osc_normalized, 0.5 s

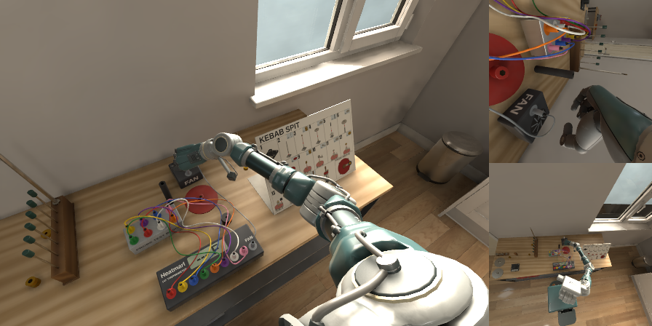R 690 -126 142, 79 6 -61, -8 100 -2, 15, tips 17 26 107, 17 68 108, 6 43 74, -10 41 64, -21 39 59. Base. Camera 122 -43 741, 56 -33 -76, -51 -86 0

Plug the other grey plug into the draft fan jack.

[-0.435, 0.005, 0.478, -0.015, 0.207, -0.004, 0.68, 0.000, 0.000, 0.000, 0.000, 0.000, 0.000, 0.000, 0.000, 0.000, 0.000, -0.008, 0.010, 0.000, 0.000, 0.000, 0.000, 0.000, 0.000]
